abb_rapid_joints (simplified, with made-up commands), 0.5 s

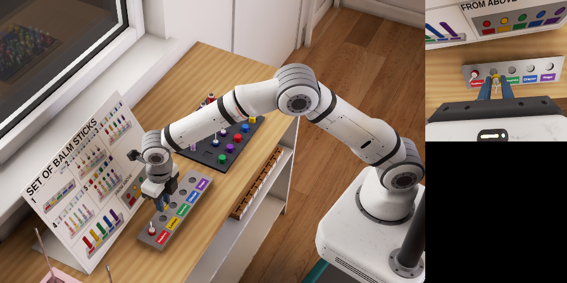R joints -42 42 81 0 57 33, 525 416 880, -1 -1 -100, 16 -99 1, 20. Torso joints 437. Camera -202 1101 2148, 44 -54 -72, -78 -63 0
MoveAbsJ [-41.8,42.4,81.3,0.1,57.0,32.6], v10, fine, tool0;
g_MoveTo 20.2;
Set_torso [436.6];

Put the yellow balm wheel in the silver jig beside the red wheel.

MoveAbsJ [-42.3,45.0,81.6,0.3,53.8,33.0], v80, fine, tool0;
g_MoveTo 0.2;
